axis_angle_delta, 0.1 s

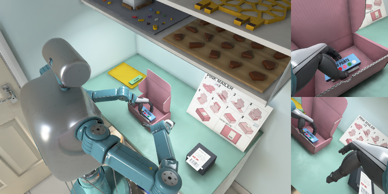R 409 -219 954, -5 17 -98, 97 26 0, 93, tips 15 -8 124, 21 97 127, 4 101 125. L 474 27 837, 2 -42 -91, -100 -4 0, 51, tips 16 -13 124, 20 -80 125, 4 -80 125. Base. Camera -48 -737 1962, 38 57 -73, 81 -58 -3

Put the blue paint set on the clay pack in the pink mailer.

right position: 0.0 0.0 0.0; gripper: 9.3; thumb: 0.0 -0.1 0.0; index: 0.0 0.4 -0.2
left position: 0.0 0.0 0.0; rotation: -0.73 -0.40 0.55 0.1; gripper: 5.4; thumb: -0.1 0.1 0.0; index: 0.1 0.0 0.0; middle: 0.0 -0.2 0.0
base: 0.0 0.0 0.0
